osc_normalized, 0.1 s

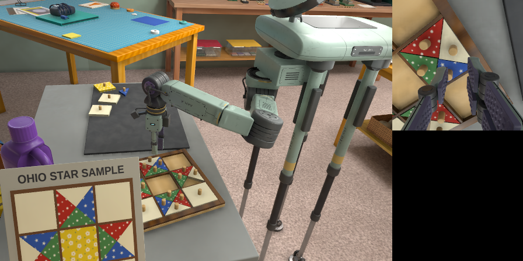R 657 106 88, 0 0 -100, -40 -92 0, 24. Base. Camera 798 1024 750, -25 -81 -53, -96 25 7

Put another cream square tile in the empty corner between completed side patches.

[0.073, -0.130, 0.011, 0.000, 0.000, 0.000, 0.60, 0.000, 0.000, 0.000]
